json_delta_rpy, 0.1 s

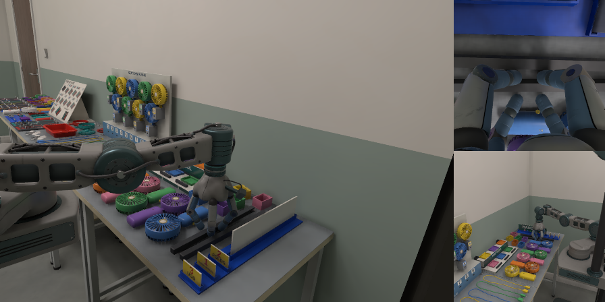R 454 -246 26, 0 0 -100, -76 65 0, 38, tips 0 -29 158, 29 0 157, 0 28 157, -28 0 157. Base. Camera -7 -760 464, 67 68 -30, 73 -68 7

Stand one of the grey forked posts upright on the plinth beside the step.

{"arm": {"position": {"x": 0.5, "y": 0.9, "z": -1.9}}}
